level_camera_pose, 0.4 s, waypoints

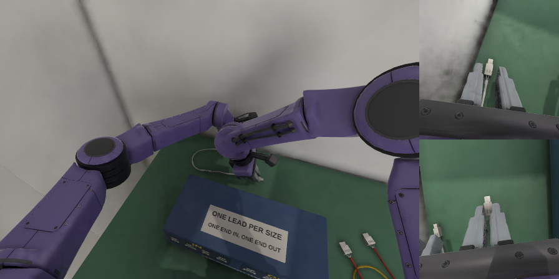R 149 560 343, 44 90 3, -26 16 -95, 11. L 144 570 475, 59 81 3, -15 14 -98, 22. Base. Camera 612, 0 74 67, 100 0 0
R537640336544590503474516405011 L536642369559581503485514402022 B500500500

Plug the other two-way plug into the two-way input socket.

R537640336544590503474516405000 L538648369558581509497514401022
